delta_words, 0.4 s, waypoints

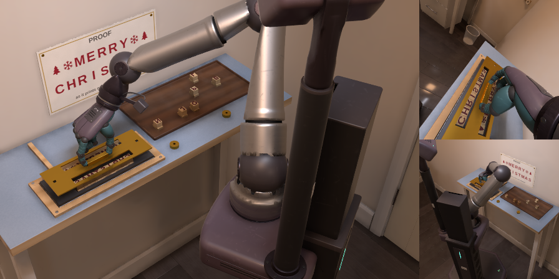R -262 956 1016, -1 100 0, -77 0 -64, 36, tips 15 12 124, 15 81 125, 7 45 63, -10 42 56, -22 42 51. Base. Camera 1013, 1 66 75, 100 -2 0

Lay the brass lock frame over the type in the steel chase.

R down 3 tipright 1 close 15t502531494i503470493m500500500r500500500l500500500 B500500500
